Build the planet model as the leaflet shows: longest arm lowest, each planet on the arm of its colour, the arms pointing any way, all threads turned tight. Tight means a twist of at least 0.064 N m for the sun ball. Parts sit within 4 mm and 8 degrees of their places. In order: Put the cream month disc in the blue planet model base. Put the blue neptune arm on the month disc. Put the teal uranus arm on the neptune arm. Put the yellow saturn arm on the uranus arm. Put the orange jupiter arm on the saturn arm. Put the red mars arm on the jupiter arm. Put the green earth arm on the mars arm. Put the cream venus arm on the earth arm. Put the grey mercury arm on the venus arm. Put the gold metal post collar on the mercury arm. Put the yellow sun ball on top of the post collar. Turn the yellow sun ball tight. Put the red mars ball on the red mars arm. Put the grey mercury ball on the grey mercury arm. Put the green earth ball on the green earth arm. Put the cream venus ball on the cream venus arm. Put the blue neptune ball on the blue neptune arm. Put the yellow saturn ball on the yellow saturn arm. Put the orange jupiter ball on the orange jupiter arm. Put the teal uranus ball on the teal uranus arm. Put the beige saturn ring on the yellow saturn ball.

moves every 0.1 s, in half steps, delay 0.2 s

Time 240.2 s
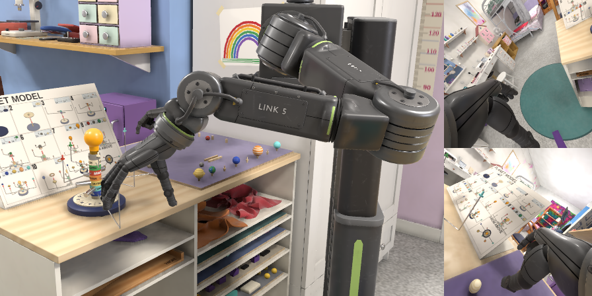C516 R442606654463593501409463517036t513506604i513572605m505537562r492534555l482533550e549557672 L467578444500600500600500503081t513510603i518411604m503410605r489410602l476412586e564543436

R536540574504550483500t500505499i500495499m500500499r500500499l500500499
R539536577501548483500t499500500i500496500m500500501r500500501l501500500
R539530580500548482500t500503500r500500501
R540526584497548481500i500499500m500500501r500500501l500500501
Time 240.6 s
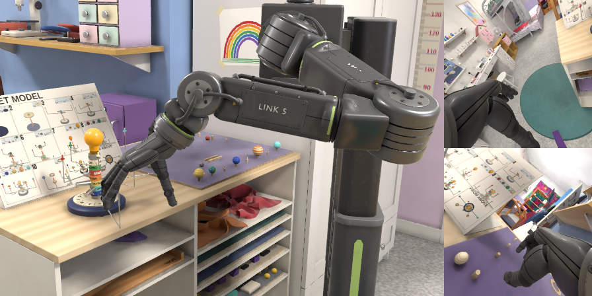C516 R448613666472595512413470540024t513514604i513564605m505537562r492534555l482533550e553563668 L467578444500600500600500503081t513510603i518411604m503410605r489410602l476412586e564543436

R541522589495548481500t501508499i501493499m500500499r500500499l500500499
R544518593492548481500t500503500i500499500m500500499r500500499l499500500e494490508
R548512598490548482500t500504500i500495500l500500499
R552506602490548485500t499499500i499503500m500500501l500500501
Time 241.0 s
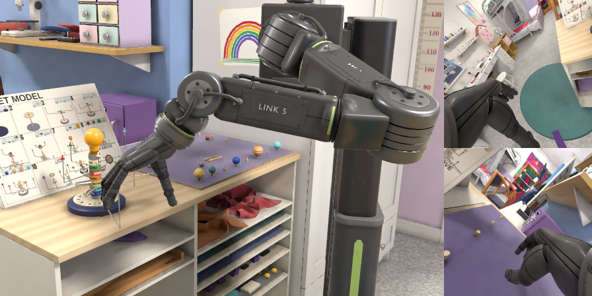C516 R455617680485598515424479562017t513518604i513559605m505536562r492534555l482533550e553564667 L467578444500600500600500503081t513510603i518411604m503410605r489410602l476412586e564543436

R559498607487548488500t500499500
R567494611487548490500
R574488616488546492500
R579486619488546495500e515462518
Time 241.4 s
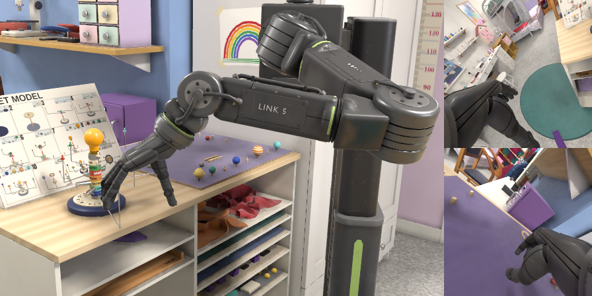C516 R464618697496599511442489580017t513519604i513560605m505536563r492534555l482533550e553561669 L467578444500600500600500503081t513510603i518411604m503410605r489410602l476412586e564543436

R582486619489542496500
R585490619490540501500
R582494614493536501500
R577500600494530502500
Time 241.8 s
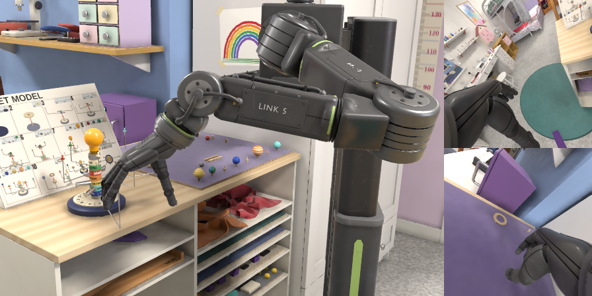C516 R477617716501600504463497593018t513518604i513561605m505536563r492534555l482533550e556555672 L467578444500600500600500503081t513510603i518411604m503410605r489410602l476412586e564543436

R563504581496522501500
R546506558497516500500
R531506537
R515504518
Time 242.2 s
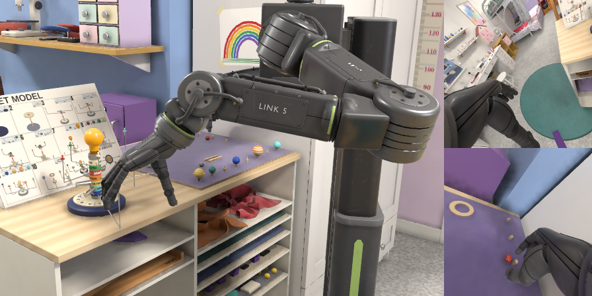C516 R488617731500600500478500598018t513518604i513561605m505536563r492534555l482533550e558553673 L467578444500600500600500503081t513510603i518411604m503410605r489410602l476412586e564543436

hold
hold
hold
hold
